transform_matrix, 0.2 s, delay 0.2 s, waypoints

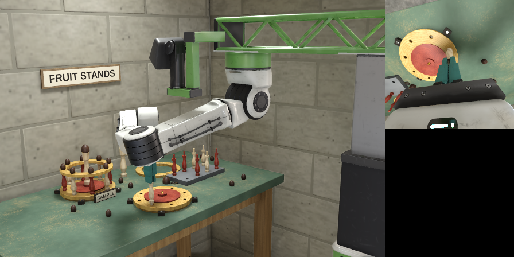R 667 121 123, 0 0 -100, 0 100 0, 6. Base. Camera -462 1088 625, 67 -71 -21, -73 -69 -1
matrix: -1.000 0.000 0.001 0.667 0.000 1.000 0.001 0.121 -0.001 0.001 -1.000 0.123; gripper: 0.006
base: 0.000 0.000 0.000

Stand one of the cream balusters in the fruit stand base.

matrix: -1.000 0.000 -0.001 0.667 0.000 1.000 0.000 0.121 0.001 0.000 -1.000 0.101; gripper: 0.000
base: 0.000 0.001 0.000
